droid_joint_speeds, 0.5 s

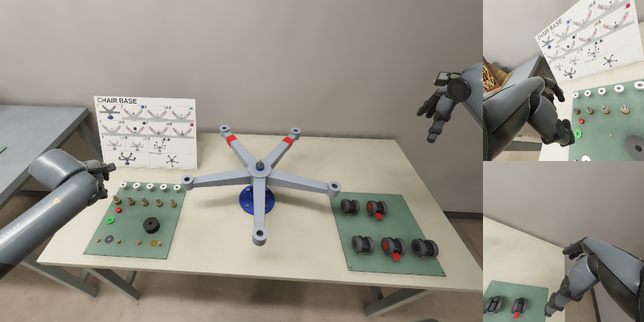R joints -2 70 22 108 50 -87 39, 499 -578 371, 0 -1 -100, 82 -57 0, 96, tips 17 -13 122, 29 106 123, 6 107 125, -18 107 121. L joints 20 59 -32 107 28 -68 60, 604 328 176, 1 0 -100, -96 -30 0, 22, tips 18 -20 108, 26 -73 109, 6 -43 75, -13 -40 67. Torso joints 680. Base. Head -10 46. Camera 129 -14 711, 69 -12 -72, -18 -98 0

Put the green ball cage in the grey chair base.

[0.00, 0.00, 0.00, 0.00, 0.00, 0.00, 0.00, 0.00, 0.000, 0.000, 0.000, 0.000, 0.000, 0.000, 0.000, 0.000, 0.000, 0.000, 0.000, 0.000, -0.15, -0.23, -0.11, -0.48, -0.41, 0.22, 0.42, 0.77, 0.000, 0.000, 0.000, 0.000, 0.000, 0.000, 0.000, 0.000, 0.000, 0.000, 0.000, 0.000, 0.000, 0.000, 0.000, 0.000, 0.00, 0.00]
